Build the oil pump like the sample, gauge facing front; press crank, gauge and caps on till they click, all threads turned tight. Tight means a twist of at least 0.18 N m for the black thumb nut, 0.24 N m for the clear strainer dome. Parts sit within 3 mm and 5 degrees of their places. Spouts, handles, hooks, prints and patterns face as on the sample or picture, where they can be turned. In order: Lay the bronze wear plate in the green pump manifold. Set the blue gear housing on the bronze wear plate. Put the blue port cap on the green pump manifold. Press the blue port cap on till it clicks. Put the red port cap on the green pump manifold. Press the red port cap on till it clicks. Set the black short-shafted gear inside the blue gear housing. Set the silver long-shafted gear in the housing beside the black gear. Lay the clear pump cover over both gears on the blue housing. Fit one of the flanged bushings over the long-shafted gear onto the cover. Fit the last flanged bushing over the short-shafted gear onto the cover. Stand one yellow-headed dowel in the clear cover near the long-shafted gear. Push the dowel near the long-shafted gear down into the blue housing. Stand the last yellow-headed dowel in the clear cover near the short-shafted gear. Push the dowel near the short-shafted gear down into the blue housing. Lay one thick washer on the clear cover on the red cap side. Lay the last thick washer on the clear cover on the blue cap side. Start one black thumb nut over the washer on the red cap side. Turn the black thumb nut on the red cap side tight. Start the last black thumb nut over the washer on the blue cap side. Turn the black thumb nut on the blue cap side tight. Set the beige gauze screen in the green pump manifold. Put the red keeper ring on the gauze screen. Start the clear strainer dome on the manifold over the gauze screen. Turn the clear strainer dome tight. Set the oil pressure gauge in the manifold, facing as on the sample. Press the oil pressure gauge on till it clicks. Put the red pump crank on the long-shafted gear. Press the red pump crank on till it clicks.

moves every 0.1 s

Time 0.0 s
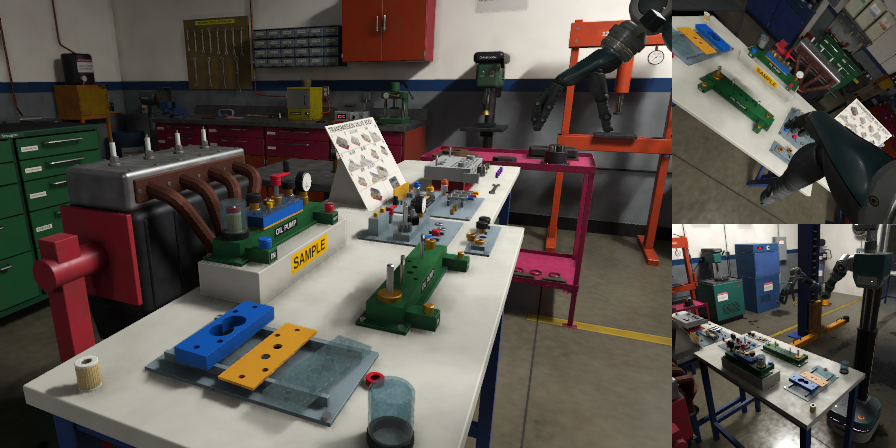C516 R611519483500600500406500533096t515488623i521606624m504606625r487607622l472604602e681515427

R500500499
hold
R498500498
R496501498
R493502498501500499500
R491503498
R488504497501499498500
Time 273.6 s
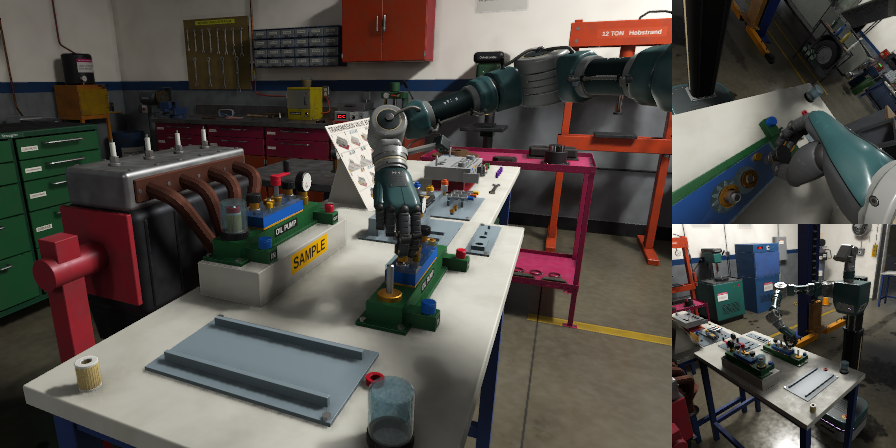C516 R531569456501600500499500400021t515527625i524563625m506564624r490543556l478542551e600498494

R499501498500555501500
R499500498500550501500
R499500498500544500500e527482506
R499500499500535500500
R499500499500520501500
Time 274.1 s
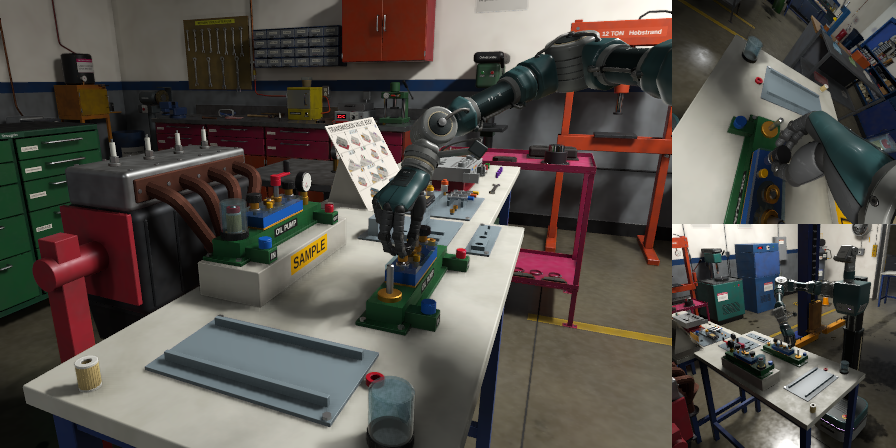C516 R531569456501600499432500427021t515527625i524563625m506564624r490543556l478542551e616491499

hold
hold
R499500499501499500500t500516496m500492497
R499500499501497500500t500507499i500499500m500496499
R499500499501494500500t500499500i500501500m500501500
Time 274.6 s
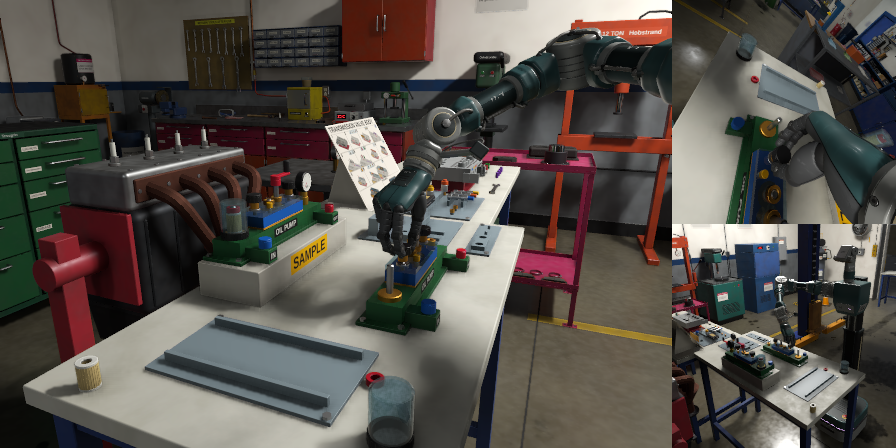C516 R531569456500600499429500430023t515526625i524563625m506564625r490543556l478542551e617490499

R499500499500490500500t500499500
R500501499500481500500t499499500i500502500m500502500
R500500499500471501500t499499500i500503500m500503500
R500500499500459501500t499496499i500505500m500505500r500500501
R500500498500450501500t499496499i500505500r500497503l500500503
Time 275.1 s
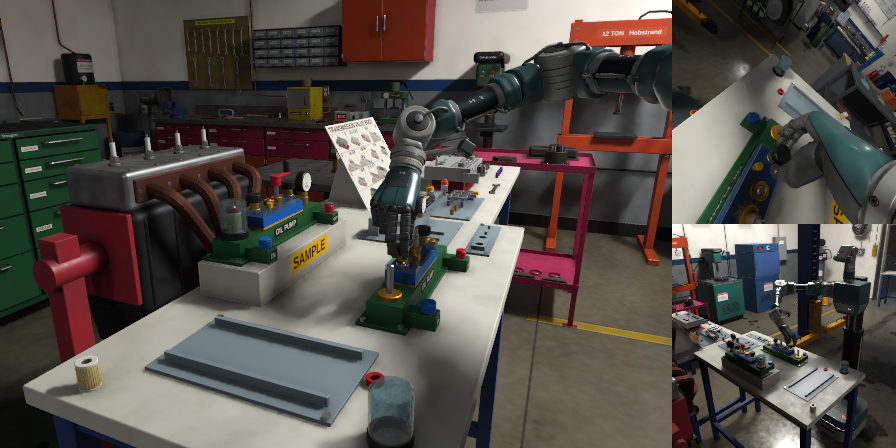C516 R530570456500600500470500405031t515523625i524568625m506569624r490542556l478542551e611495498

R501499497500445500500t499497499i500504500m500503500r500498506l501498505
R501498497500444500500t500499500m500502501r500499504l501497504
R501498498500444500500t500501500r500500503l501498504
R502499499500444500500i500501500r500500502l500500503e456501476
R501499499500445500500l500500503
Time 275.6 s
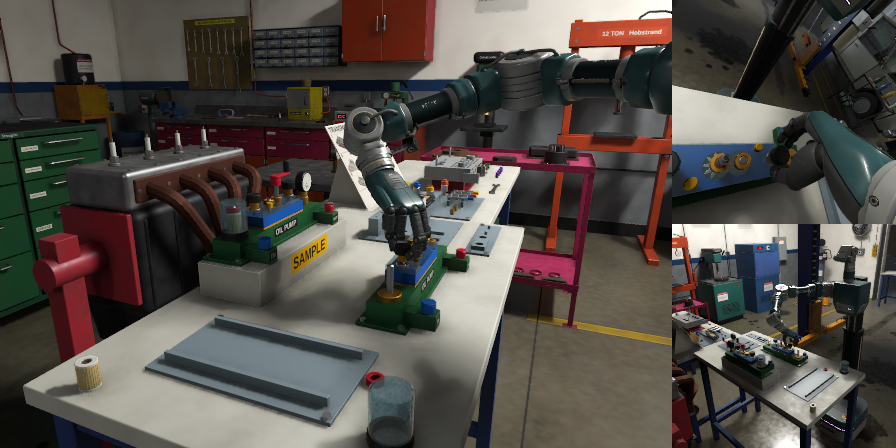C516 R531570456500600499563500422035t515522624i524571625m506571625r490540562l479540557e589499489

R501499499501445500500r500500502
R501499500501445500500r500500502
R501498500501444500500r500500502l500500501e476492480
R501498499501444500500r500500502e479483481
R501499499501445500500e486478485
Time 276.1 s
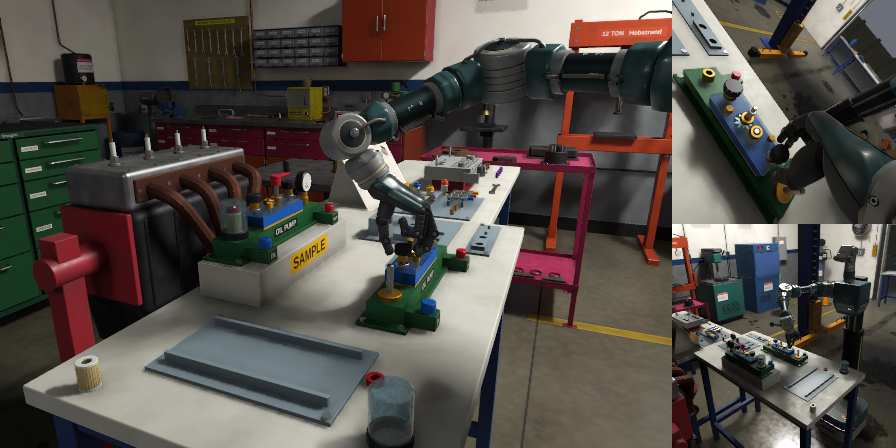C516 R531569456500600499600500500035t515522624i524571625m506571625r490540565l478539559e576495478

R501499500501445500500
R500499500500445500500
R500499500500446500500e503483500
R500499499500446500500
R501499499500446500500
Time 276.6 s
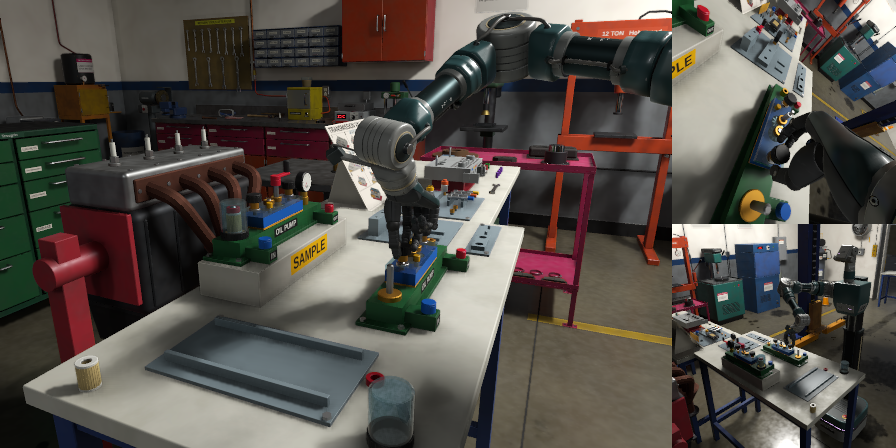C516 R531569456500600499546500589035t515522624i524572625m506571625r490540566l478539559e576485477

R500499499500446500500e519492515
R500499499500446501500
R500500499500446501500
R500499499500445500500
R500499498500445500500e544504528
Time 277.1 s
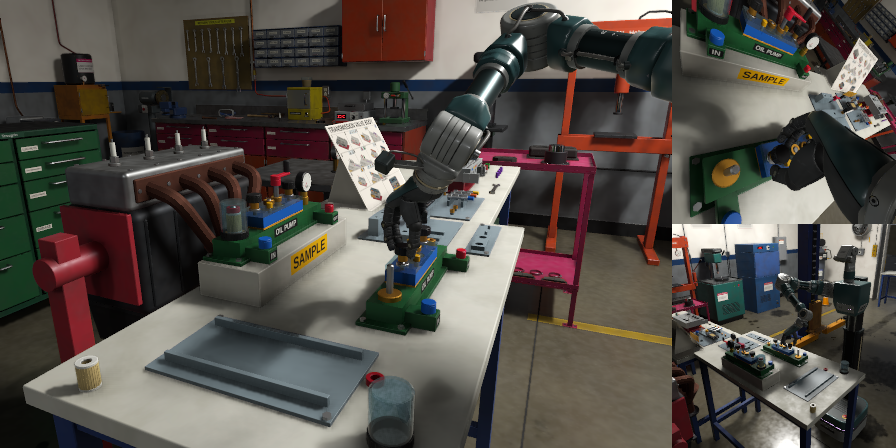C516 R530569456501600500452501587035t515522624i524572625m506571625r490540566l478539559e589481486

R500499498500446501500e552515531
R500500499499446501500e555520528
R500500500500446501500
R500499499500447501500
R500499499499455501500
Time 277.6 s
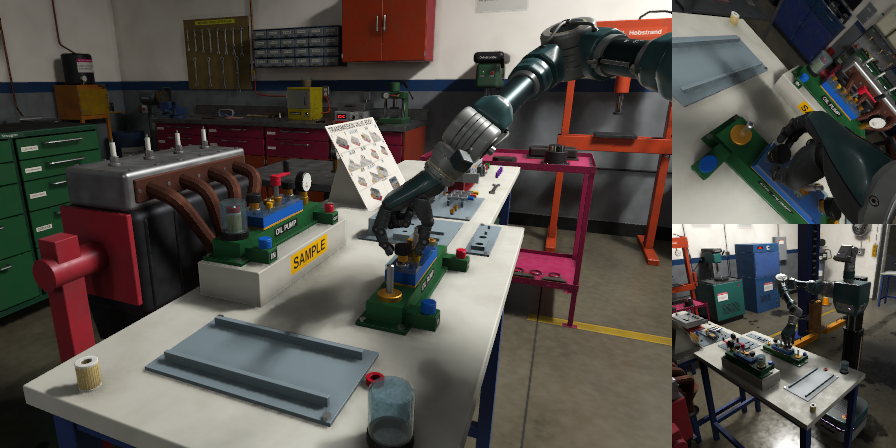C516 R531569456500600501401500510035t515522624i524572625m506571625r490540566l478539559e613485498

R499499499499464500500
R499500500499469500500
R499499500500476501500e495479494
R499498500500487501500
hold
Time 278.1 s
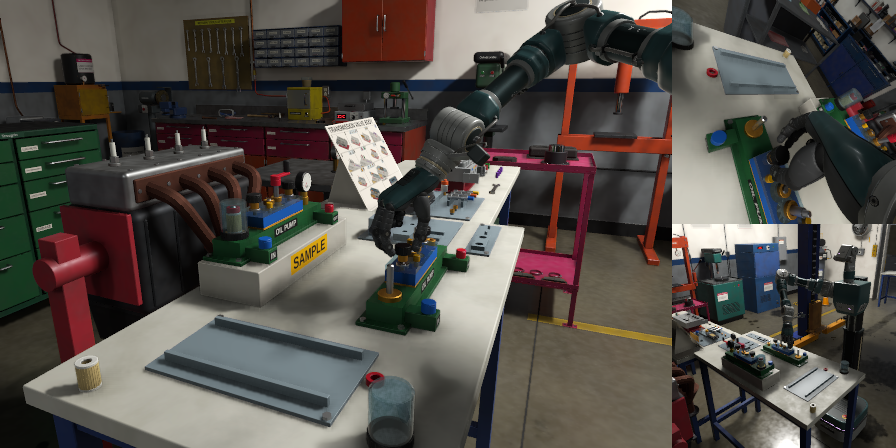C516 R530569456500600500405500470035t515522624i524572625m506571625r490540566l478539559e614477496

hold
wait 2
Rt500502500i500499500m500498500
Rt500504500i500496500m500495500
Rt500504500m500495500
Rt500504500i500496500m500495500
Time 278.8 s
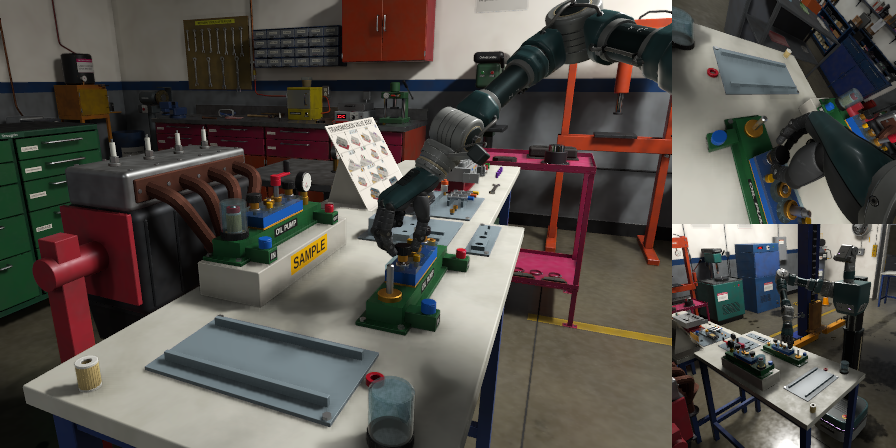C516 R530569456500600500405500470028t515525624i524568625m506567625r490540566l478539559e614477496

Rt500499500i500496500m500495500
Ri500496500m500495500
Ri500496500m500499500
Ri500496500
Ri500496500
Rt500503500i499500500m500498499
Rt501509498i499497499m500494498r500500499l501500499
Rt501513497i499495498m500493497r500500497l501500497
R501500499500501500500
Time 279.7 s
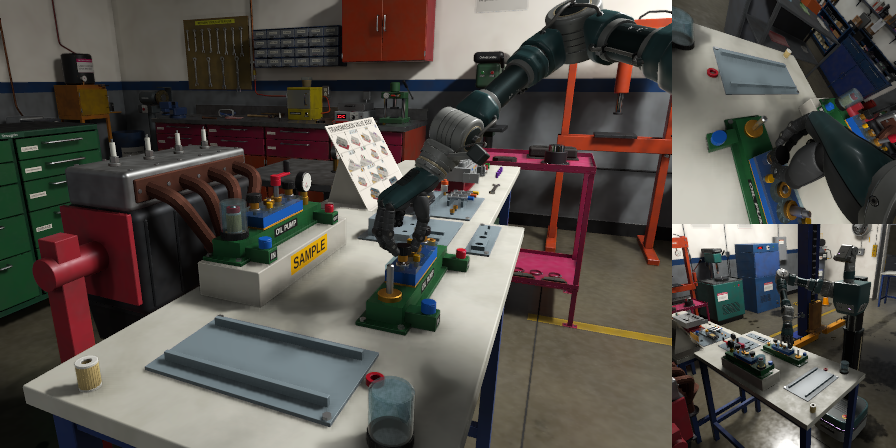C516 R530569456500600500405500470023t515526624i524563625m506563625r490540565l479539558e614477496

R501500498500509500500i499494499m500493498r500500497e506516505
R502500497500519500500r500500497l500500498e512529509
R502500498500532500500t501512498m500493498l500500498e510542509
R501500499501544500500t502514497i499493497m500491496r500500497l500500498e498544505
R501500499501552500500t503515497i499491497m500489496r500500497l500501498
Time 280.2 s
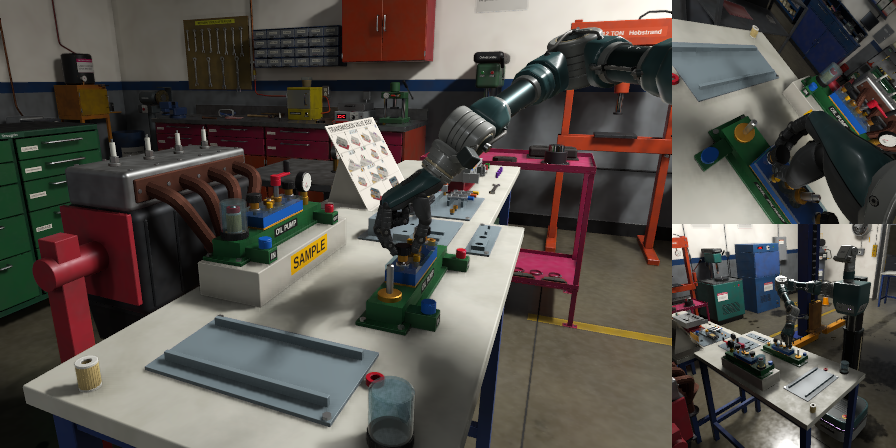C516 R530569456500600500401500512022t514527624i524563626m506564626r491540560l479540555e617491499

R501500499501555500500t503515496i498491497l500501498
R501500498501556499500t502515496r500501498l500501498
R501500498501557499500m499490496l500501498e450503482
R501500498501557499500
R501500498501557499500r499501499
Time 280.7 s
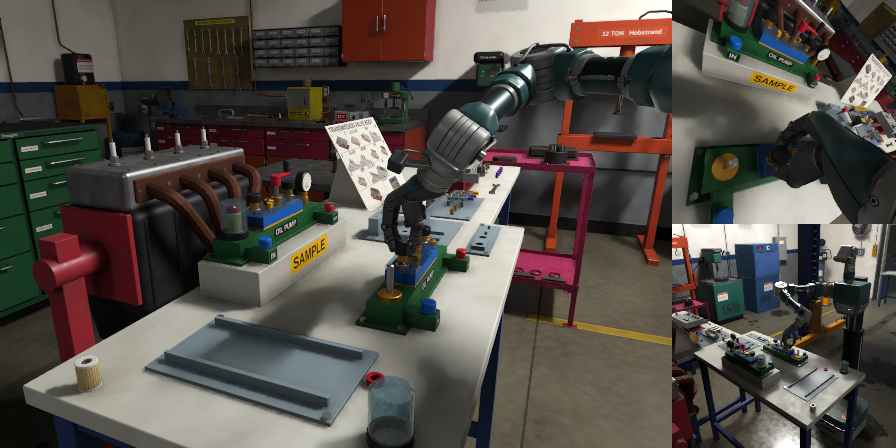C516 R530569456500600499456500590021t515526624i524562625m506563626r491541557l478541552e595497492

R502500497500556499500
R502500497500556499500
R502500497501556499500r500501499
R501500497501557499500
R501500497500556499500
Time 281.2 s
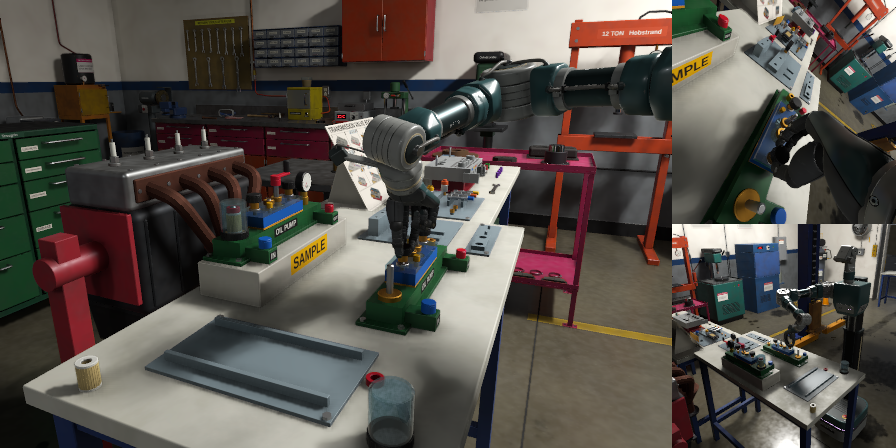C516 R531569457499600500553500585021t515527624i524563625m506563626r490542556l478541551e581505482

R501500497500556499500
R501500497500556500500
R501500497500556500500
R500500497500556500500
R500500497500556500500e503469505
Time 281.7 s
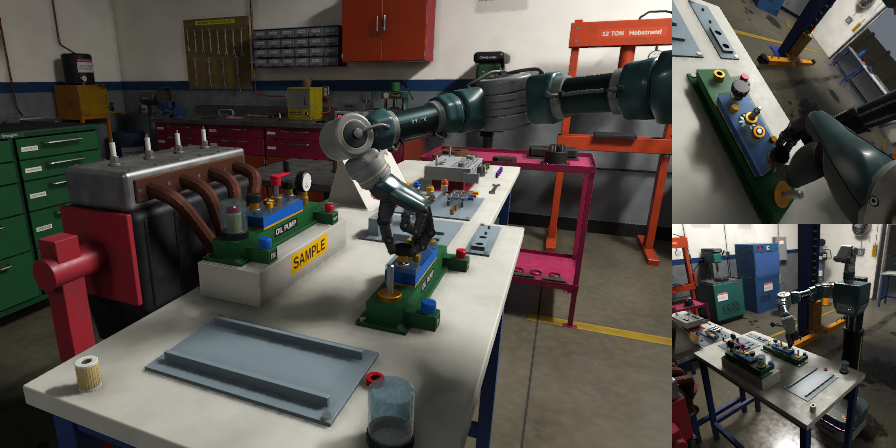C516 R531569456500600500600500500021t516526624i524563625m506562625r490542556l478541551e579509480

R500500497500556500500
R500499498501557500500t498516496i499492498m500493497r500501499l500501499
R500500498500557500500t499515496
R500500498500556500500
R500499498500556500500t499511497i499494498m500494498
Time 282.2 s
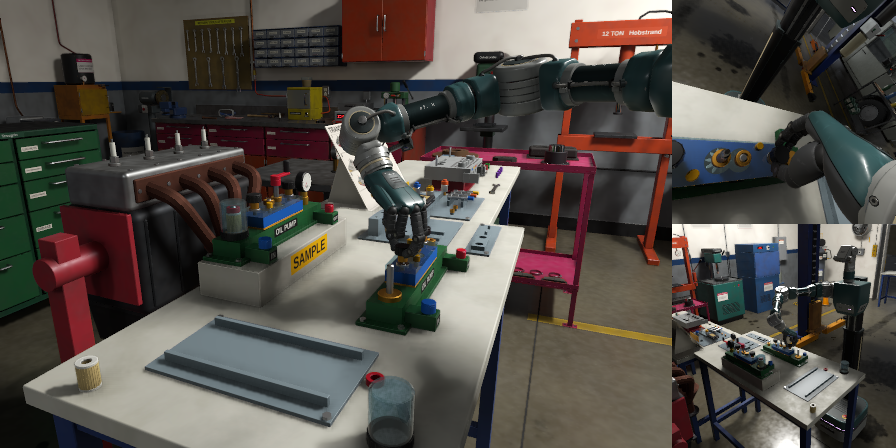C516 R531569456500600500553500415021t515526624i524562625m506562625r490543555l478542550e590502489

R500500499500556500500i499495498
R500500499500556501500
R500500499500556501500
R500499499500552500500
R500499499500547500500t502513497m500493497
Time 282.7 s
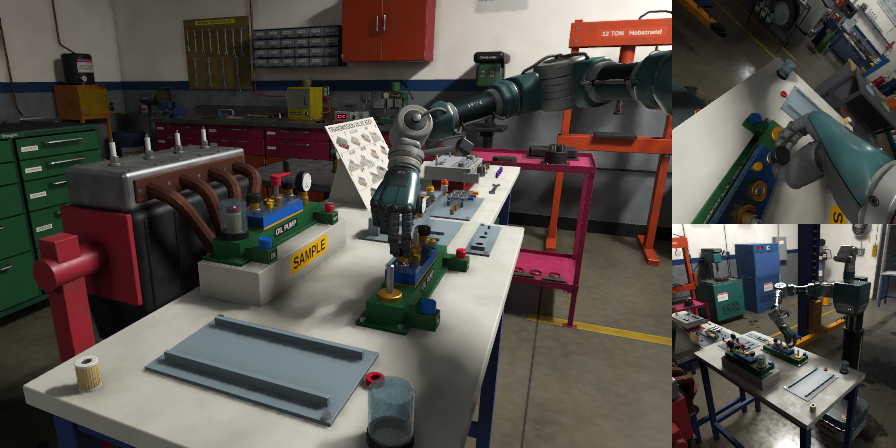C516 R531569456500600500458500409022t513526624i524562625m506563626r490543555l478542550e613500499

R500500499500540500500t503515496i499494498m499492496
R500499499500525500500t503517496i499493498m499491496e500456497
hold
R500499499501502500500
Rt503514496i499495498m500493497
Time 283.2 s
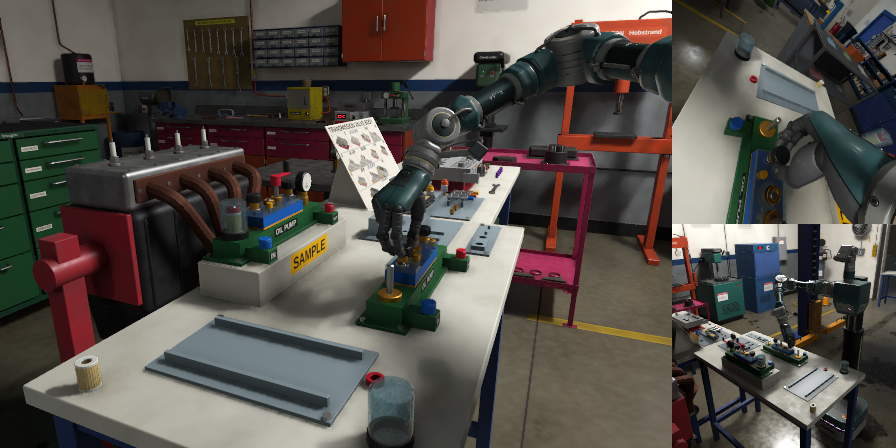C516 R530569456500600499427500431021t514526624i524561625m505562625r490543555l478542550e616487499

Rt503513497i499496499m500494498
Rt502509498i499497499m500495498
R501499499500499500500t500502500i500498500m500498500
R501499499500497500500t499499500i500499500m500500499
R501500499501494500500t499499500i500501500m500501500
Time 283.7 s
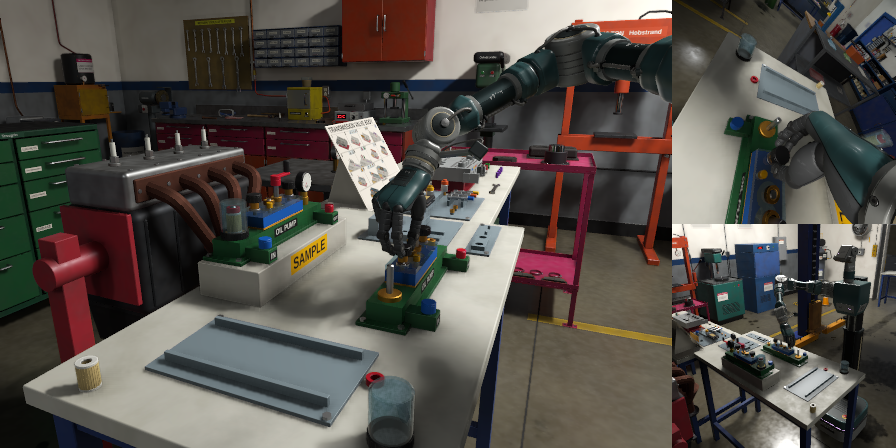C516 R530569456500600499429499430024t514525624i525563625m505563626r490543555l478542550e616488499

R501500499501490500500t500498500i500502500m500502500
R501500498500481500500t500498500m500502500
R501500498500471500500t500495500i500507500m500508500r500499502l500499501
R501500498500459500500t500497500m500508500r500499504l500499503
R500499498500450500500t501500500i499506500m501505500r500498507l501498506
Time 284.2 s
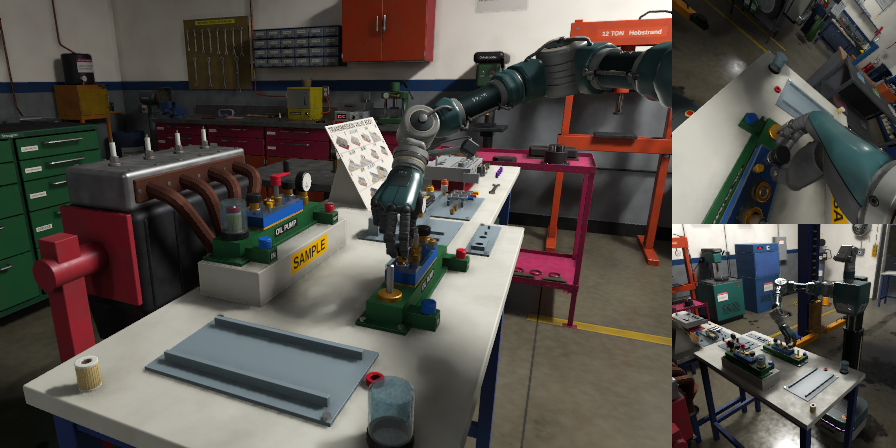C516 R531569456500600500464500407035t514520624i525569625m506571626r490542557l478542552e610494498

R500499498499446500500r500500505l501499503
R500499498499445500500r500500502l501498505
R501499498500445500500r500500502e454503477
R501500499501445500500
R501499499501445501500l500500502
